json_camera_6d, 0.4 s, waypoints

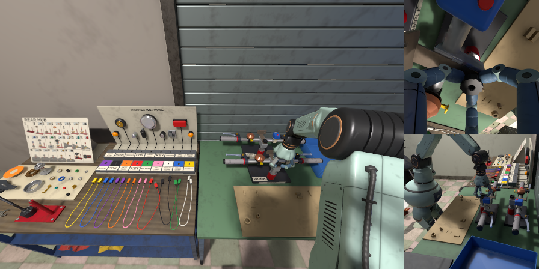R 412 169 740, 0 77 64, -1 64 -77, 23, tips 0 -20 131, 17 10 131, -17 10 132. Base. Camera 740, 0 -77 -64
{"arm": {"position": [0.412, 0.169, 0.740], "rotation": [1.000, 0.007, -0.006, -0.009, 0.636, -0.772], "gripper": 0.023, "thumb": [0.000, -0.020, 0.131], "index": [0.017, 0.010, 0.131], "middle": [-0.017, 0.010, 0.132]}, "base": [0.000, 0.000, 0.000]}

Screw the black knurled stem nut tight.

{"arm": {"position": [0.412, 0.166, 0.738], "rotation": [0.983, 0.120, -0.141, -0.185, 0.625, -0.758], "gripper": 0.009, "thumb": [0.000, -0.009, 0.124], "index": [0.001, 0.001, 0.120], "middle": [0.000, 0.001, 0.120]}, "base": [0.000, 0.000, 0.000]}
